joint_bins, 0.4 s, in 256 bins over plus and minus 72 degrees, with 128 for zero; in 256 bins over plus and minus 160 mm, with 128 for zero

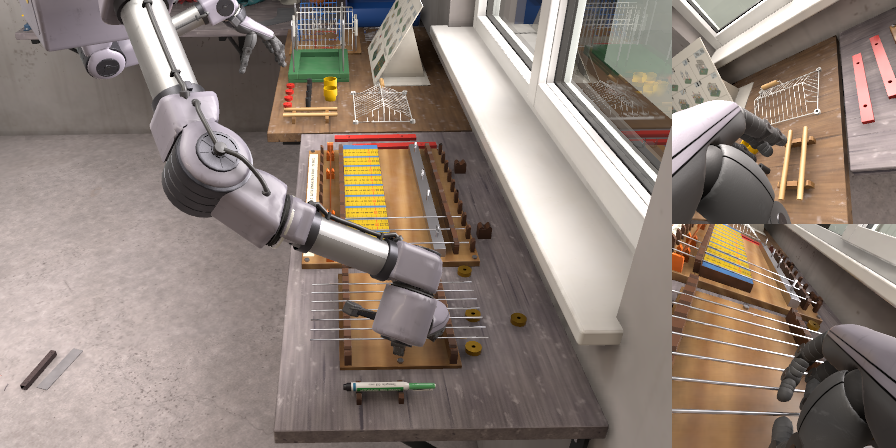R joints -13 52 62 117 -55 -84, 307 -542 12, 5 23 -97, 84 51 16, 5, tips 15 32 108, 22 60 110, 5 44 74, -11 40 66, -27 37 59. L joints 1 27 112 23 -75 10, 487 386 190, 0 0 -100, -100 0 0, 96, tips 15 12 123, 26 -105 124, 5 -106 125, -16 -106 122, -40 -102 103. Torso joints 571. Base. Camera -185 -1173 743, 42 73 -53, 86 -50 -1

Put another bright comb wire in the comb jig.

128 128 128 128 128 128 0 128 132 128 127 124 128 128 128 128 128 128 128 128 128 128 128 128 128 128 128 128 255 128 128 128 128 128 128 128 128 128 128 128 128 128 128 128 128 128 128 128
